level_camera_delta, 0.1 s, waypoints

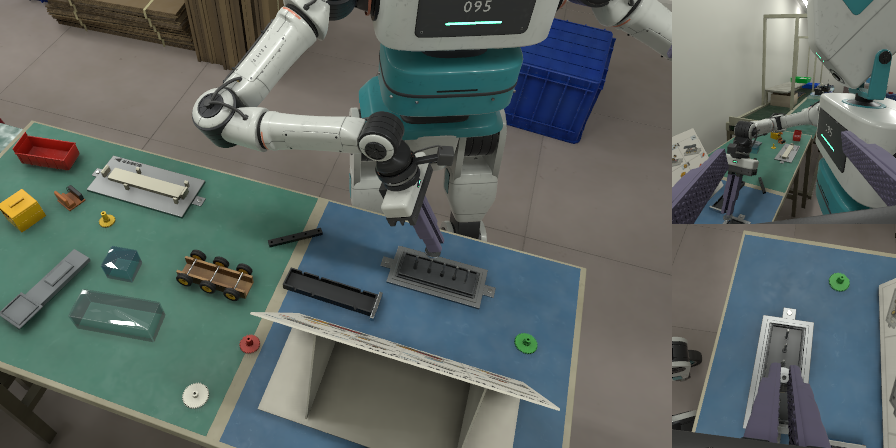R 186 872 629, 43 89 -14, -32 0 -95, 9. L 499 500 783, -100 10 3, 1 -20 98, 128. Camera 982, 0 79 61, 100 -1 0

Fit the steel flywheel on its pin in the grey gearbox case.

R548511484500500500491 L500500500500500500500
